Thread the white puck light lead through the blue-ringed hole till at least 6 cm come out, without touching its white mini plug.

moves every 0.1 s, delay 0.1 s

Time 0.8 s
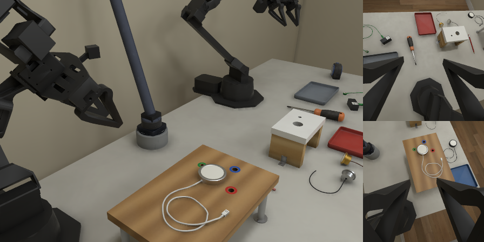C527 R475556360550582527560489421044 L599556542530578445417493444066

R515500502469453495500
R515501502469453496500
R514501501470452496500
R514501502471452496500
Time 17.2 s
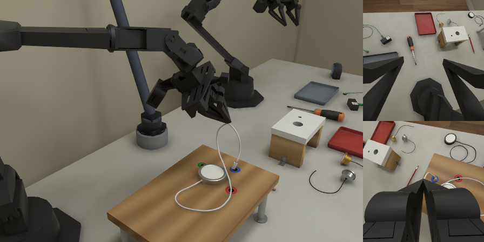C527 R525577403560580505480521404000 L599556542530578445417493444066

hold
hold
hold
hold
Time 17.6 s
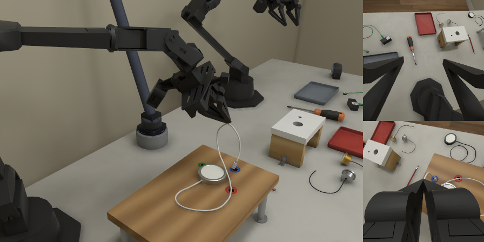C527 R525577403560580505480521404000 L599556542530578445417493444066

hold
hold
hold
hold
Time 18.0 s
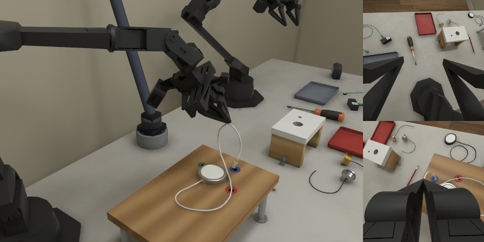C527 R525577403560580505480521404000 L599556542530578445417493444066

hold
hold
hold
hold
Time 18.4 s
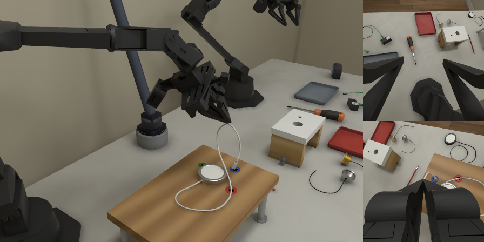C527 R525577403560580505480521404000 L599556542530578445417493444066

hold
hold
hold
hold
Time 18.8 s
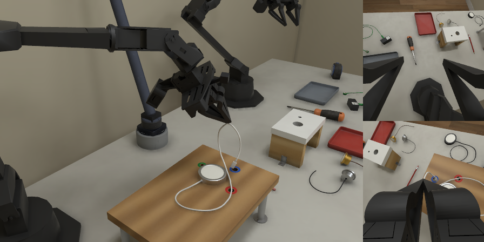C527 R525577403560580505480521404000 L599556542530578445417493444066

hold
hold
hold
hold
